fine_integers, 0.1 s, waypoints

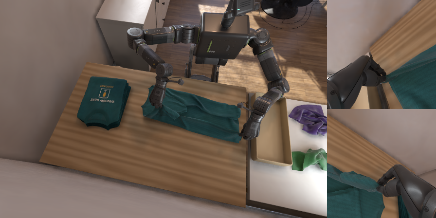R 509 -346 167, 3 -1 -100, 96 -28 4, 0, tips 14 39 125, 22 50 126, 6 50 127, -13 47 122, -28 49 109. L 618 154 96, 3 -1 -100, -98 17 -3, 0, tips 15 -41 125, 21 -53 127, 2 -50 127, -12 -47 122, -28 -49 110. Base. Camera 926 -271 1070, -40 -5 -92, -10 99 -1
50943,-34593,16679,24943,18649,366,0,1445,3850,12499,2240,5028,12570,649,5002,12651,-1263,4713,12169,-2778,4939,10924,61826,15356,9613,-20084,23876,-389,0,1473,-4056,12535,2141,-5349,12656,183,-5044,12704,-1230,-4696,12160,-2777,-4921,10966,0,0,0

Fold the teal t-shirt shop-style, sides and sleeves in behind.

50572,-34563,16592,25055,18472,348,0,1962,7671,10463,1802,2758,11407,482,3695,11935,-1262,4733,12167,-2775,4962,10922,61587,15404,9564,-20049,23888,-423,0,2040,-8009,10399,1902,-3003,11593,538,-3659,11921,-1227,-4810,12153,-2780,-4955,10963,14,18,3
